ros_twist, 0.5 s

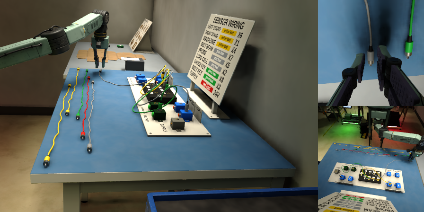R 747 411 50, 2 17 -99, -99 14 0, 19. Base. Camera 715 -1257 397, 21 92 -32, 98 -19 9

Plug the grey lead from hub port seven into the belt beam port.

twist: {linear: {x: 0.002, y: 0.001, z: -0.052}, angular: {x: 0.00, y: 0.00, z: 0.00}}
gripper: {position: 0.019}
cmd_vel: {linear: {x: 0.000, y: 0.000}, angular: {z: 0.000}}
